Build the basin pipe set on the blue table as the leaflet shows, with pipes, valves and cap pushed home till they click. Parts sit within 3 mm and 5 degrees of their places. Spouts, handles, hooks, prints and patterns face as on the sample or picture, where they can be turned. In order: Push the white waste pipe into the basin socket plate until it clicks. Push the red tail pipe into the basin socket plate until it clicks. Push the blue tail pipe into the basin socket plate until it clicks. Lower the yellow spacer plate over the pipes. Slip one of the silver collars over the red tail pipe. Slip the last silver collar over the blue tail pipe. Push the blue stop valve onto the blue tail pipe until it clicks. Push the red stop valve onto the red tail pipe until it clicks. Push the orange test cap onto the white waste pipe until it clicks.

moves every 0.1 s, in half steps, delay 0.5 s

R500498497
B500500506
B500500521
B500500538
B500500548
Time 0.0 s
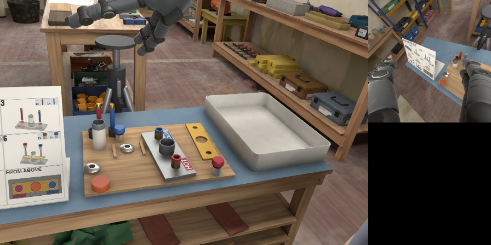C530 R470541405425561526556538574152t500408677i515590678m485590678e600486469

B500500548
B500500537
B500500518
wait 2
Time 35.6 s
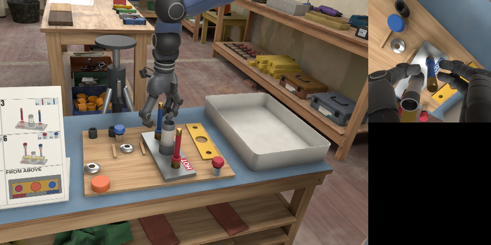C530 R492623462498600504559498581036t500470659i515529660m485528660e592491476

R500522497
R500522497
R500522497e492514497
R500522497
R501528499
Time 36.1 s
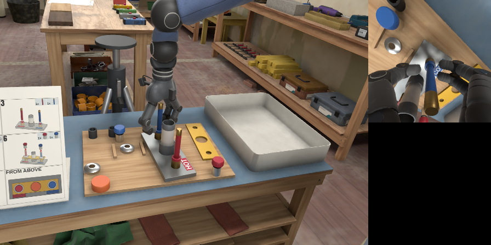C530 R493630462501600501559499581036t500470659i515529660m485528660e590495475

R501526499
hold
hold
R504512499
R504494499
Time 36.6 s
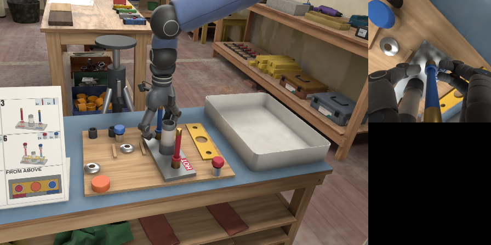C530 R492633461500600501559499581036t500470659i515529660m485528660e589497475

R503464497
R501428496
R501398496
R501392496t500496500i500504500m500504500
R500392497t500492505i500510508m500511508
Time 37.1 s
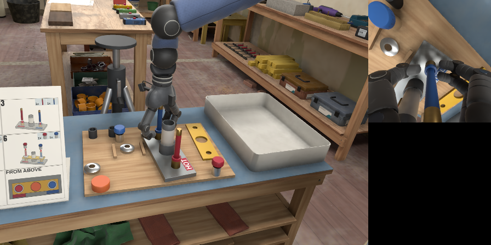C530 R492633462500600501559499581036t500470659i515529660m485528660e589497475

R501406499499502499500t500490508
R513428501499504499500i500508507m500508507
R531456503499508499500m500503502
R554484506500518500500t500497502e544494516
R569506510500530500500t500499501e561508524
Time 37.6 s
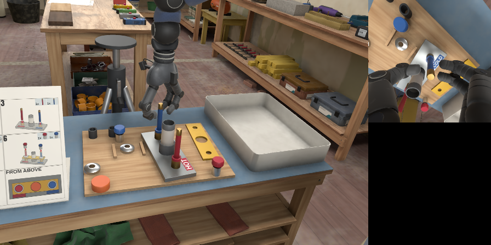C530 R493610461500600501559499581043t500467660i515532662m485532662e593483475

R574524509500536500500t500500499
R568534509499536499500t500500499
R564540507499536499500
R561542507500536500500
R558546507500536500500
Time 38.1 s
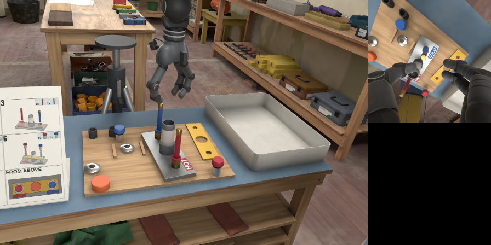C530 R503601464500600501569499572059t500458668i515540669m485540668e605477478

R557552506500536500500
R548556506500532500500
R541560504500528500500e530542510
R527552502500518500500
R514538500500510500500
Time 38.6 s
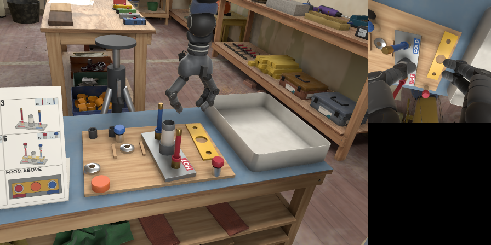C530 R520612466500600501589500546059t500458667i515540669m485540668e620486484

R504518499
R501504499
R500498497
hold
hold
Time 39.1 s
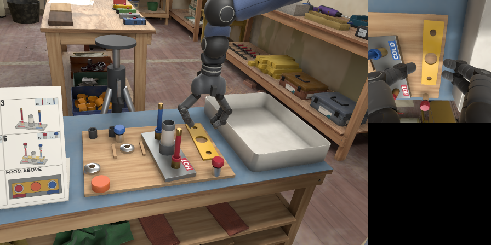C530 R529626468500600500596500526059t500458667i515540669m485540668e626495486

R500512500
R500528500
R500538500
R500536500
R501532499
R501526499
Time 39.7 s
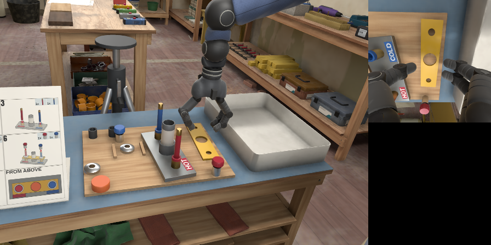C530 R529627468500600500597500526059t500458667i515540669m485540668e627496487

R499518499
R500514497
R500508497
R500504497500498500500t500502498i500496494m500496494
Rt500505493i500495492m500495492
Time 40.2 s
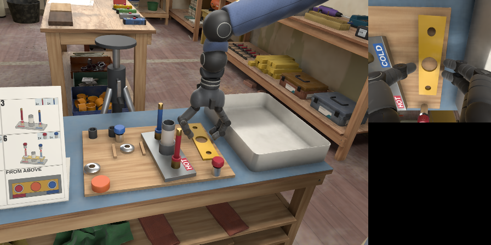C530 R529637468500600500597500526059t500458667i515540669m485540668e625502487

R500506497i500495493m500495493
Ri500495497m500496497
Ri500499500m500500501
Rt500501505i500498500m500498500
hold
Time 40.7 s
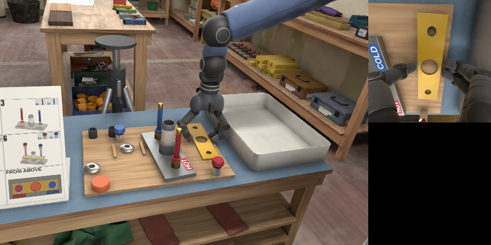C530 R529639469500600500596500527056t500459665i515538665m485537665e624504487

Rt500502503i500497498m500497498
Rt500502499
Rt500503497i500497499m500496499
R501500499m500497499
R501496499
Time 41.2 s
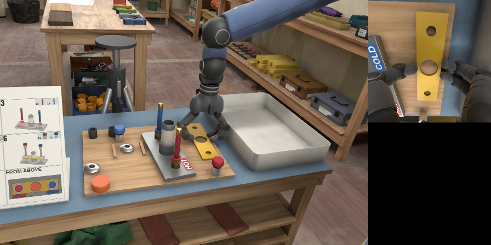C530 R529640468500600500596500527049t500463662i515534661m485534661e624504487

R500482497t500503499
R499462496e503474500
R496432493t500503498i500497499m500496499
R489408489501496499500
R477398480500494500500t500505497i500496499
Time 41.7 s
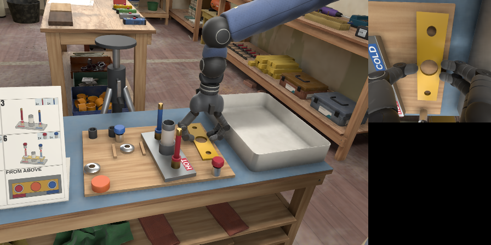C530 R529640469500600500596500527047t500463662i515533660m485533660e625504487

R466398472500492500500m500496499
R456406462499490499500t500506497i500495499m500495499
R445414453499490499500t500507498
R435424443501490499500e435448477
R430436437501492499500t500508497i500494498m500494498e418428466
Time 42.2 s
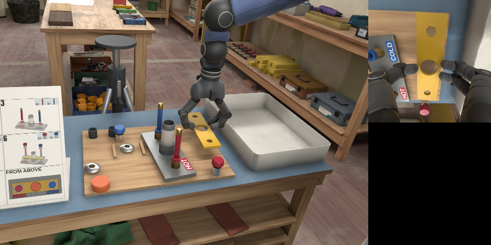C530 R526622467499600501596501529047t500463661i515532660m485532660e625493486

R428452436500492500500e415440463
R430470440499494499500e424470469
R451496456499496499500
R468510473
R487510487
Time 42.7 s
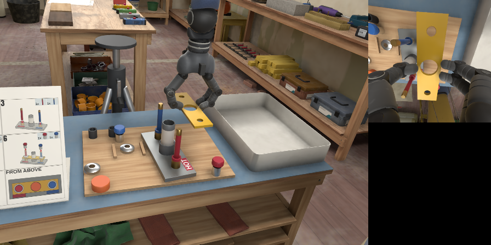C530 R512602454500600501593500537047t500463661i515532661m485532660e611478481

R497502494
R500496497500500503500
hold
R500498497
hold
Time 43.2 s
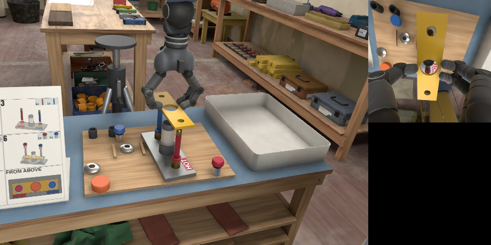C530 R501600445501600500592499540047t500463661i515532661m485532660e598475475

hold
hold
R501506499
R501516499
R501518499
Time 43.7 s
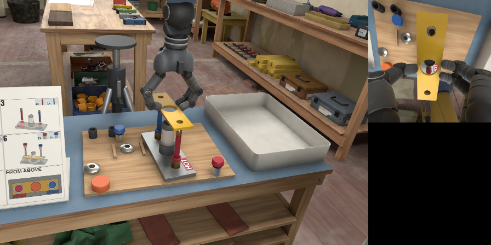C530 R500601444500600500592500540047t500463661i515532661m485532660e598475476

R501516499
R500514497
R500512497
R500506497
hold
hold
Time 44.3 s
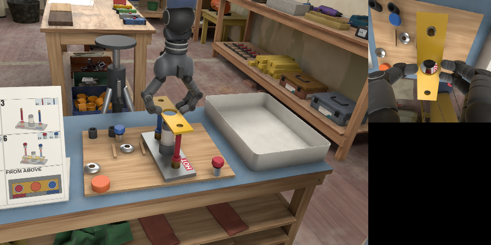C530 R501604445500600500592500540047t500463661i515532661m485532660e598478476

hold
R499514499
R499534499
R500550497
R501556496
R501556496
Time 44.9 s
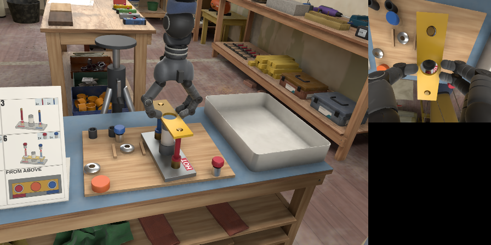C530 R501607445499600500592500540047t500463661i515532661m485532660e598479476

R500552497e490534501
R500538497e492524500
R500526497
R500518497
R501514499
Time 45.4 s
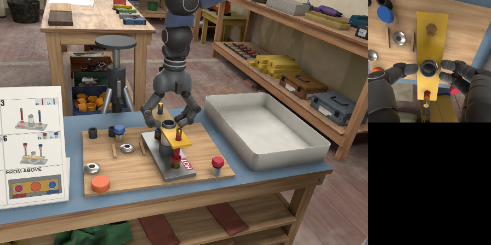C530 R501618445500600500592500540047t500463661i515532661m485532660e595488477

hold
R500500497
hold
hold
Rt500504498i500497499m500497499
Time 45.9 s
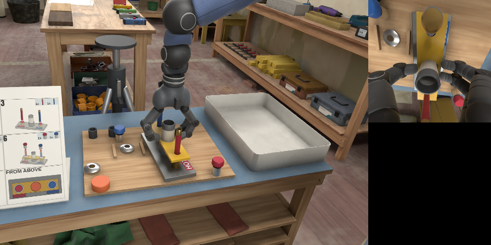C530 R501626445500600500592500540047t500463661i515532661m485532660e594492477

Rt500501500i500499500m500499500
Rt500499502i500502500m500502500
Rt500497505i500503501m500503501
Rt500495507i500505504m500505504
Rt500493508i500506507m500506507
Rt500496505i500505507m500505507
Rt500499500
hold
Rt500501497
Rt500503497
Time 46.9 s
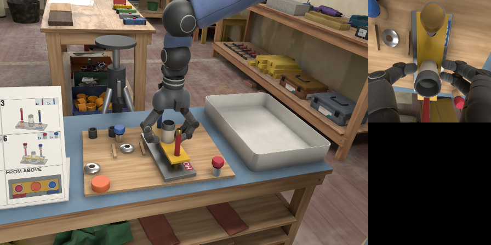C530 R501628445499600500592501540055t500459666i515536663m485536663e594492477

Rt500501499
hold
hold
R500482497
R500462497t500502498i500496494m500496494
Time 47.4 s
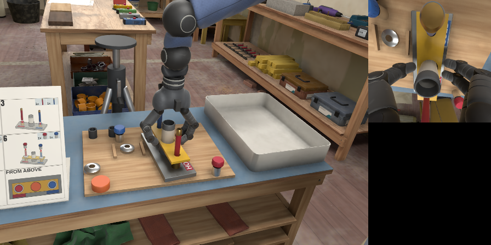C530 R501628445499600500592500540061t500457668i515540669m485540669e594492477

R499432499t500505493i500495492m500495492
R497414497500502500500i500495492m500495492
R486406491500506500500i500498496m500498496
R472412483501510499500t500501498e485452484
R446440471500518497500t500501499e449470471
R425474461500524497500t500499504i500498500m500498500
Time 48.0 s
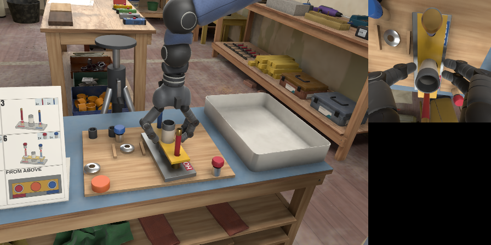C530 R501623445499600500592500540056t500460666i515538666m485538666e595488477

R411510456500528497500t500499502i500499500m500499500
R408532453500532500500t500501499i500500501m500500501
R410550451500532500500i500501500m500501500
R415556454501532501500
R417560456503532500500t500500499
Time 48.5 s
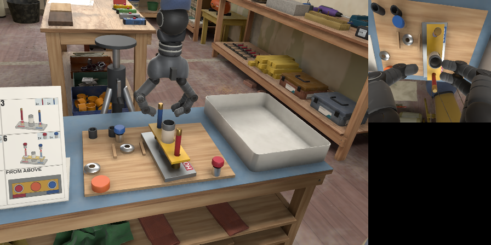C530 R493603441500600500595500530048t500464659i515534660m485534660e588479472

R418564457501532501500
R422564459501526501500e425558445
R432562466501520501500
R448548473501512501500
R466532483
